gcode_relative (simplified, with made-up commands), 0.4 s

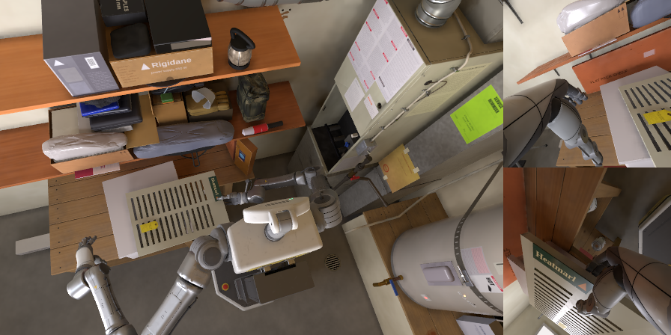R 387 123 829, 11 99 8, 17 6 -98, 48, tips 13 18 134, 25 85 135, 7 81 135, -11 84 132. L 219 702 1060, 20 -14 -97, -94 -32 -15, 104, tips 9 10 133, 25 -112 135, 6 -113 135, -11 -113 131. Camera -68 211 2460, 34 -18 -92, -27 -96 9

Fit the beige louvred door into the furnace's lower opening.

T1 G91 G1 X0.1 Y0.4 Z0.2 A0.0 B0.0 C0.0 S36.9
T1 M100 (thumb) 0.7 3.0 0.0
T1 M100 (index) 0.0 -5.5 -0.1
T1 M100 (middle) 0.0 -4.6 -0.1
T1 M100 (ring) 0.0 -8.2 0.0
